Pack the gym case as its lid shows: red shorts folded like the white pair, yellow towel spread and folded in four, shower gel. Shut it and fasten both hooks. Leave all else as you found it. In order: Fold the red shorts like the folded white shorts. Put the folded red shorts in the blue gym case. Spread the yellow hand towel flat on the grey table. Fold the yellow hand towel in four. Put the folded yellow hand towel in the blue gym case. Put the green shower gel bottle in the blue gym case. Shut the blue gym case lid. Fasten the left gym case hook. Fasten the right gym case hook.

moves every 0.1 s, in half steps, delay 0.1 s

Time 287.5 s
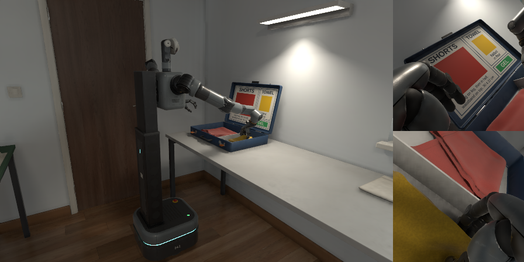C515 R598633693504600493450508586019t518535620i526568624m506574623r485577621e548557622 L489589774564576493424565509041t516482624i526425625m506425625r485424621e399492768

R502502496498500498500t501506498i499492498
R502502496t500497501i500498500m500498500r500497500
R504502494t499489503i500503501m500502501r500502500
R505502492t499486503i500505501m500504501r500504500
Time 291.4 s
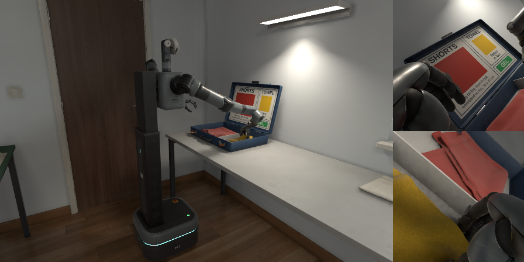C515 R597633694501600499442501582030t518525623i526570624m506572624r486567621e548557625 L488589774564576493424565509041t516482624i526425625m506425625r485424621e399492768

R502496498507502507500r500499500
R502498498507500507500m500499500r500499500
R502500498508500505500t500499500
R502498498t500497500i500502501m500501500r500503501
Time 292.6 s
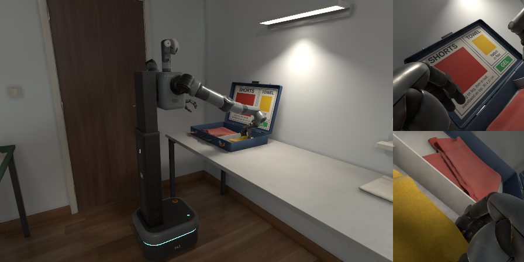C515 R599632692497600505443494582037t517520624i526574625m506574625r485574621e548556626 L488589774564576493424565509041t516482624i526425625m506425625r485424621e399492768

R504502494t501517497i499490498m500496499r501494500
R504502494t502527492i499485496m500492498r500495500
Rt503529489i499483495m500490497r500497500
R500500498t502521492i499487496m500491498r500496500
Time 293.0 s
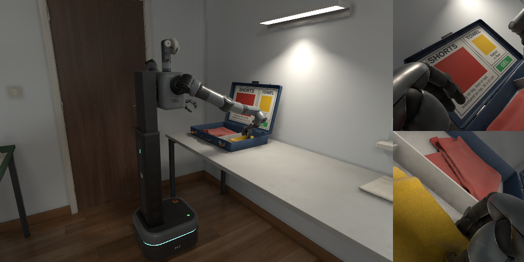C515 R600632690497600505443494582011t517538620i525564623m506568623r486567621e548556626 L489589774564576493424565509041t516482624i526425625m506425625r485424621e399492768

R500500500t502512496i499491498m500495499r500496500
Rt501505499i500494499m500497500r500496500
Rt501502500i500496500m500498500r500496500
Rt500500501i500497500r500496500
Rt500499501m500499500
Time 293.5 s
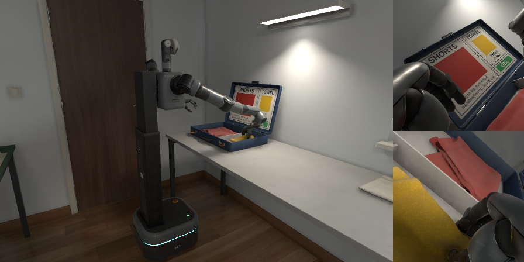C515 R599632691497600505443494582012t518537621i525564624m506566624r486563621e548556626 L489589774564576493424565509041t516482624i526425625m506425625r485424621e399492768

Rt500498501i500498500r500497499
Rt500498501
Rt500498501i500499500
Rt500498501r500498500
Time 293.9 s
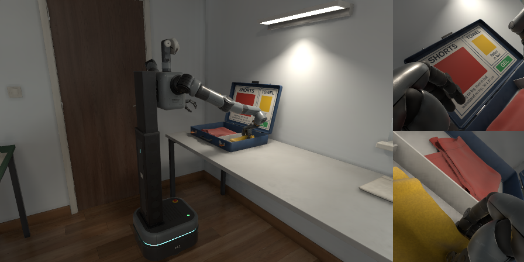C515 R599632691497600505443494582015t517533623i525564625m506565624r486560621e548556626 L488589774564576493424565509041t516482624i526425625m506425625r485424621e399492768

Rm500499501
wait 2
Rt500501500i500498500m500499500r500499500
Rt500504499i500496499m500498499
R500500498498500500500t500509497i499493498m500496498r500498500
Rt501514495i499490497m500495498
hold
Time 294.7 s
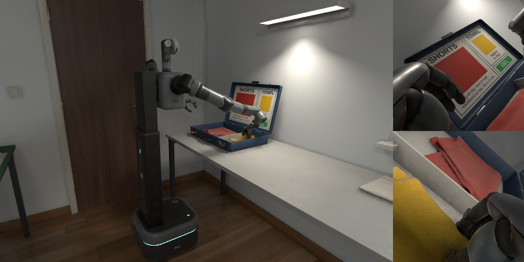C515 R600632690497600504443495582013t517534623i525562624m506564624r486559621e548556626 L489589774564576493424565509041t516482624i526425625m506425625r485424621e399492768

R500500498
R500500498498500498500
hold
hold
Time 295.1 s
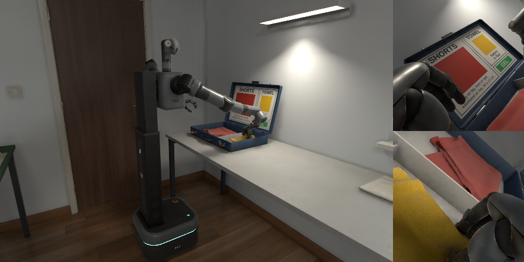C515 R600632690497600503443496582009t517536622i525561624m506562624r486559621e548556625 L489589774564576493424565509041t516482624i526425625m506425625r485424621e399492768

hold
hold
R502500500
R502492500496500498500
R500486502494500496500
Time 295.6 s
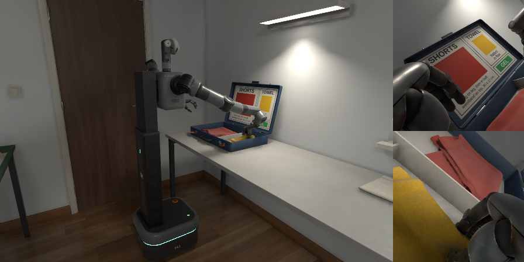C515 R600631690498600502443497582009t517536622i525561624m506562624r486559621e548556625 L489589774564576493424565509041t516482624i526425625m506425625r485424621e399492768

R498482500492502495500
R496482500492502495500
R498482500492502495500
R498482502492502495500
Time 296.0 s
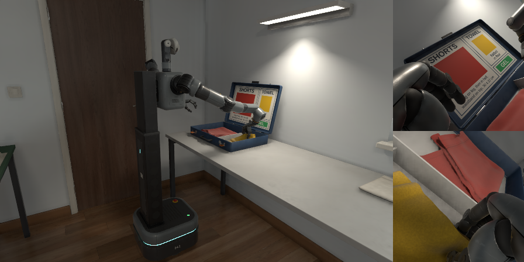C515 R599628690502600497444503583009t517536622i525560624m506562624r486558621e549555621 L489589774564576493424565509041t516482624i526425625m506425625r485424621e399492768

R500480502492502495500
R498482502494502496500e507488485
R498490500496500496500
hold
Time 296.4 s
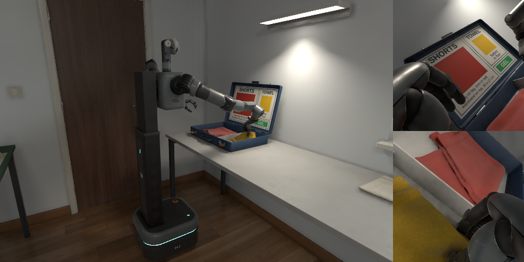C515 R599624690505600492446510583009t517535622i525560624m506562624r486558621e550554617 L489589774564576493424565509041t516482624i526425625m506425625r485424621e399492768

hold
hold
hold
hold
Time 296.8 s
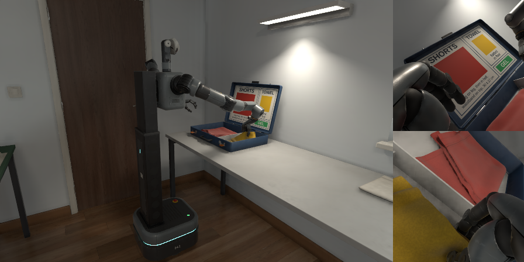C515 R599624690506600492445510583009t517535622i525560624m506562624r486558621e550553617 L489589774564576493424565509041t516482624i526425625m506425625r485424621e399492768

R500498502
hold
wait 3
R498500502490502495500
R498498504481502488500
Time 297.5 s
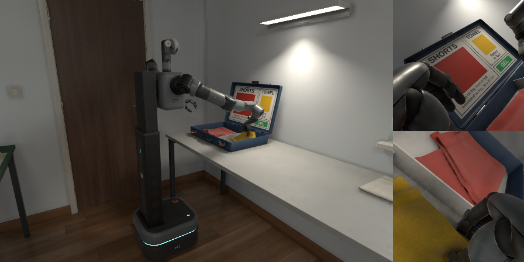C515 R599624690506599491446511583009t517535622i525560624m506562624r486558621e550553617 L489589774564576493424565509041t516482624i526425625m506425625r485424621e399492768

R498496506477500484500
R496498506479500486500
R498498502487500493500t501508498i500496499m500498500r500501500
R502498496t500499500i500501500m500501501r500504500
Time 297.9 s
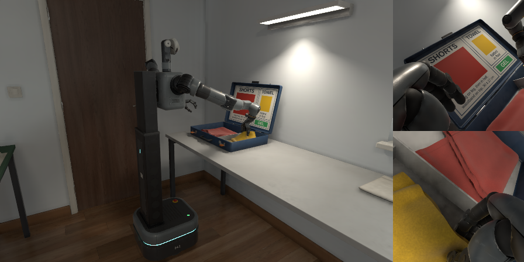C515 R599624691515596476448529581009t517536622i525560624m506562623r486558621e551551619 L489589774564576493424565509041t516482624i526425625m506425625r485424621e399492768

R502498494t500493501i501506501m500504501r499508500
R502498494i500504501m500503501r499506499
R502498496t500491500i501507500m500506500r499506500
R502498496t500493500m500504500
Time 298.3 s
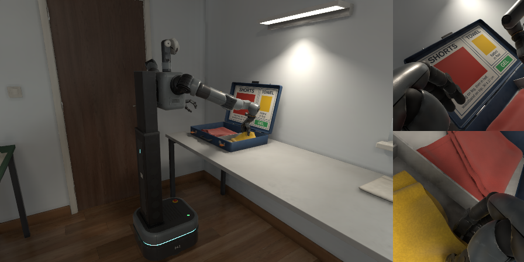C515 R600623690515596475448529580019t517529623i525565625m506565625r486565621e551551619 L489589774564576493424565509041t516482624i526425625m506425625r485424621e399492768

Rt500497500i500503500
Rr500501500
hold
hold
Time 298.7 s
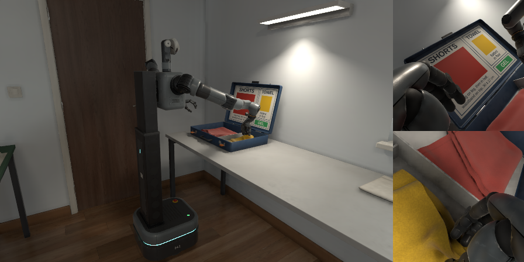C515 R600623689515596475448529580027t517525623i525568625m506569625r486568621e551551618 L489589774564576493424565509041t516482624i526425625m506425625r485424621e399492768

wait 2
R496484500506512500500t500499500i500501500m500501500r500501500
R492468499510526503500t500498500r500502500
R492464497512532505500m500501500
R492466497512532505500i500502500m500501500r500502500
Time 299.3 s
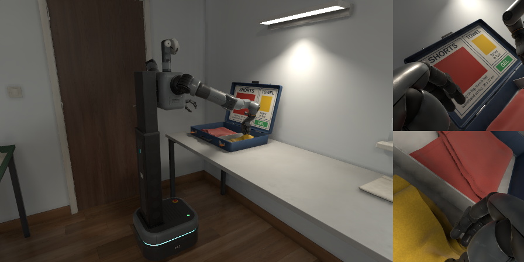C515 R599620689512597477456526586028t517525623i526569625m506569625r485569621e551551614 L489589775564576493424565509041t516482624i526425625m506425625r485424621e399492768

R490474495512534505500m500501500
R489484491510534503500t500499500m500502500r500501500
R489490487508534503500m500501500r500501500e492494449
R489488485508534501500t500498500i500501500m500501500r500501500e490494449
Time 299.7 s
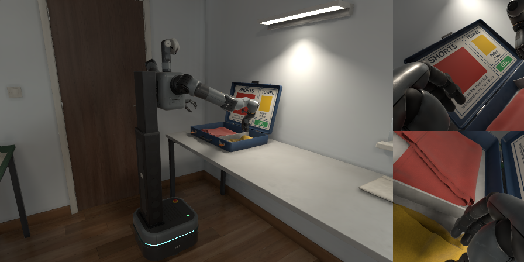C515 R596614688504599484482516597031t517523623i526571625m506571625r485571621e550550600 L489589774564576493424565509041t516482624i526425625m506425625r485424621e399492768

R487488487508534501500m500501500
R487488487508534501500t500498500i500501500r500501500
R487488487508534501500i500501500m500501500
R487490487508534499500i500501500m500501500r500502500
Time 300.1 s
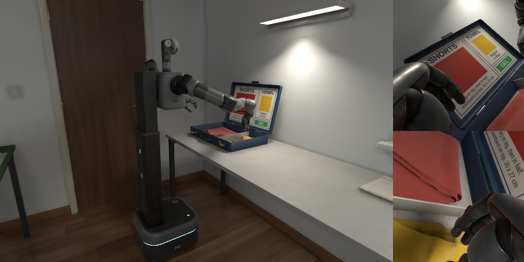C515 R594612686500599489504511599034t517522623i526572625m506572625r485572621e547550592 L489589774564576493424565509041t516482624i526425625m506425625r485424621e399492768

R487490487508534499500t500499500i500501500m500501500
R487490487508534499500t500499500i500501500m500502500
R487488487508534497500i500501500m500501500
R487488487506534497500t500498501i500502500m500501500r500501500
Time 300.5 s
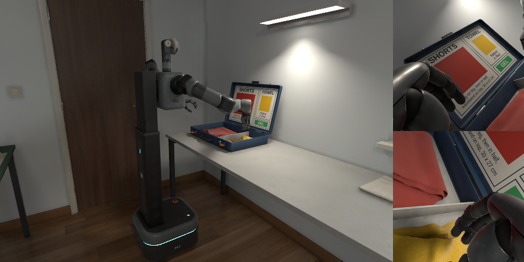C515 R591609683499600496533504594036t517521623i526573625m506573625r485574621e542551581 L489589774564576493424565509041t516482624i526425625m506425625r485424621e399492768

R485490489506534497500i500501500m500501500
R485490489506534497500t500498500i500501500r500502500
R485490487506534497500
R487490489506532495500
